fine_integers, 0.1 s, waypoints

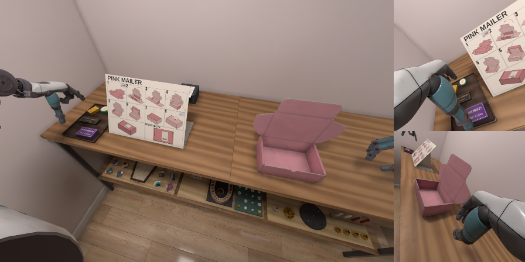R 599 -545 150, 6 19 -98, 70 69 18, 28, tips 21 34 153, 30 82 155, 6 82 155. L 546 697 181, 9 0 -100, -99 -9 -9, 86, tips 21 14 152, 22 -130 152, 8 -54 93. Base. Head 14 49. Camera 165 19 635, 64 16 -75, 25 -97 0
59876,-54452,14976,-11933,-28705,-3137,2752,2146,3422,15292,3020,8207,15468,575,8222,15474,54580,69665,18110,-22731,20795,-1047,8567,2113,1417,15161,2174,-12966,15250,839,-5414,9327,0,0,0,2502,8512

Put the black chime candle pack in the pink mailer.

59932,-54449,14922,-11795,-28748,-3118,2796,2162,3358,15269,3024,8214,15467,571,8278,15509,58020,73384,14586,-22731,20795,-1047,7313,2116,628,15376,2112,-11664,15470,890,-5396,9311,-8,-6,0,2416,8471
